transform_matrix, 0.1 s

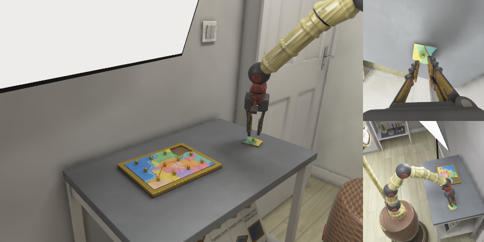R 547 -187 61, 8 -31 -95, 96 27 0, 24. Base. Camera 188 941 529, 51 -78 -35, -83 -55 1
matrix: -0.253 0.964 0.080 0.547 0.914 0.265 -0.306 -0.187 -0.316 -0.004 -0.949 0.061; gripper: 0.024
base: 0.000 0.000 0.000

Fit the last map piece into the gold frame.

matrix: -0.253 0.964 0.080 0.546 0.914 0.266 -0.306 -0.187 -0.316 -0.004 -0.949 0.059
